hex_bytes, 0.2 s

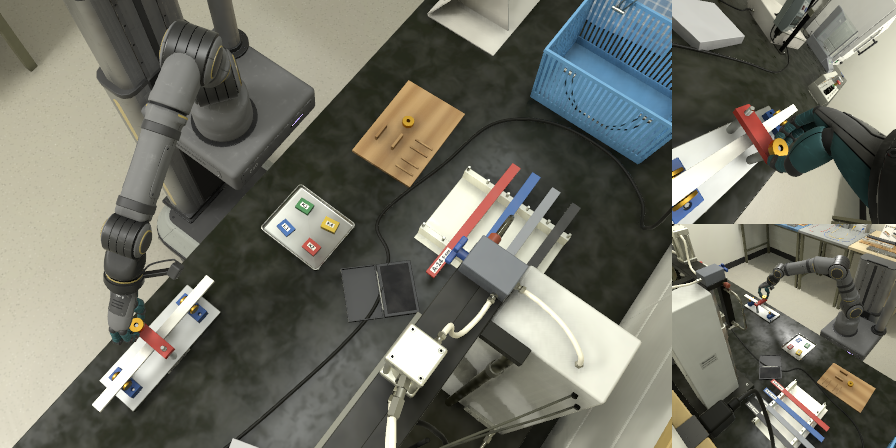R -358 1165 269, 2 100 2, -39 3 -92, 20, tips 12 24 104, 20 56 105, 5 56 105. Base. Camera 1222, 0 93 37, 100 0 0

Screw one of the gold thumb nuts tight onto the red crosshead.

8008008007F1805D0AF01800800800800800800800800800800800800
